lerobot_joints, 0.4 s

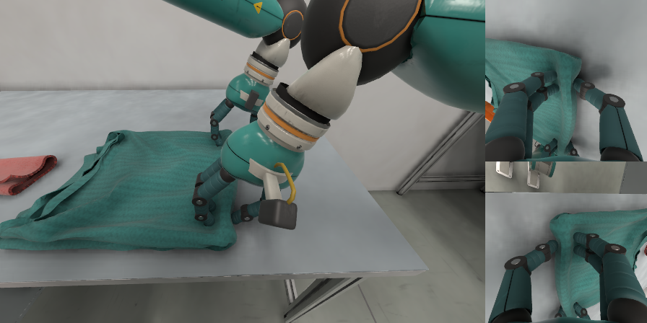R joints 66 27 -67 108 72 -72 -23, 308 89 181, -16 41 -90, -31 84 44, 23, tips 0 -21 145, 12 19 147, -12 19 146. L joints 89 31 -88 70 -95 96 -11, 491 155 182, -16 40 -90, 32 -85 -43, 21, tips 0 18 146, 12 -22 146, -12 -18 147. Torso joints 475. Base. Head 17 40. Camera 189 25 392, 73 23 -64, 29 -96 0
{"right_j1.pos": 65.8, "right_j2.pos": 27.3, "right_j3.pos": -67.2, "right_j4.pos": 107.7, "right_j5.pos": 71.6, "right_j6.pos": -71.7, "right_j7.pos": -23.4, "right_grip.pos": 18, "right_thumb_x.pos": 0.0, "right_thumb_y.pos": -21.0, "right_thumb_z.pos": 145.2, "right_index_x.pos": 11.5, "right_index_y.pos": 18.9, "right_index_z.pos": 146.8, "right_middle_x.pos": -11.5, "right_middle_y.pos": 19.1, "right_middle_z.pos": 146.5, "left_j1.pos": 88.8, "left_j2.pos": 30.8, "left_j3.pos": -88.4, "left_j4.pos": 70.0, "left_j5.pos": -95.5, "left_j6.pos": 95.7, "left_j7.pos": -11.2, "left_grip.pos": 17, "left_thumb_x.pos": 0.0, "left_thumb_y.pos": 18.5, "left_thumb_z.pos": 145.7, "left_index_x.pos": 11.5, "left_index_y.pos": -21.5, "left_index_z.pos": 146.4, "left_middle_x.pos": -11.5, "left_middle_y.pos": -18.2, "left_middle_z.pos": 146.7, "t1.pos": 474.6, "forward.pos": 0.0, "left.pos": 0.0, "turn_left.pos": 0.0, "pan.pos": 17.1, "tilt.pos": 40.2}

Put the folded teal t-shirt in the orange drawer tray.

{"right_j1.pos": 65.9, "right_j2.pos": 26.7, "right_j3.pos": -67.5, "right_j4.pos": 107.3, "right_j5.pos": 71.3, "right_j6.pos": -71.7, "right_j7.pos": -23.2, "right_grip.pos": 8, "right_thumb_x.pos": 0.0, "right_thumb_y.pos": -14.5, "right_thumb_z.pos": 145.3, "right_index_x.pos": 11.5, "right_index_y.pos": 10.5, "right_index_z.pos": 147.0, "right_middle_x.pos": -11.5, "right_middle_y.pos": 11.7, "right_middle_z.pos": 146.6, "left_j1.pos": 88.5, "left_j2.pos": 31.3, "left_j3.pos": -88.5, "left_j4.pos": 70.4, "left_j5.pos": -95.6, "left_j6.pos": 95.4, "left_j7.pos": -11.2, "left_grip.pos": 0, "left_thumb_x.pos": 0.0, "left_thumb_y.pos": 10.1, "left_thumb_z.pos": 145.9, "left_index_x.pos": 11.5, "left_index_y.pos": -15.8, "left_index_z.pos": 146.5, "left_middle_x.pos": -11.5, "left_middle_y.pos": -9.9, "left_middle_z.pos": 146.9, "t1.pos": 474.6, "forward.pos": 0.0, "left.pos": 0.0, "turn_left.pos": 0.0, "pan.pos": 17.1, "tilt.pos": 40.1}
